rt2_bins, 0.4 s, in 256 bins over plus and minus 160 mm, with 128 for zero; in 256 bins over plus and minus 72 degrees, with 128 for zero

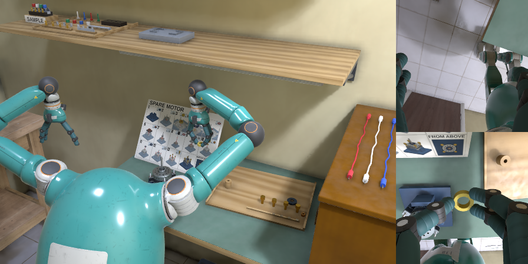R 479 -208 1068, 0 -4 -100, -23 -97 4, 17, tips 0 -18 145, 12 17 146, -12 17 146. L 319 341 1095, 0 0 -100, 0 -100 0, 126, tips 0 75 145, 12 -74 147, -12 -74 147. Camera -834 -500 1815, 86 20 -46, 22 -98 0

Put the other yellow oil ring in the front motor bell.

0 84 195 132 128 127 125 250 128 128 128 128 128 128 128 128 128 128 128 128 128 128 128 0 128 128 128 128 128 128 128 128 128
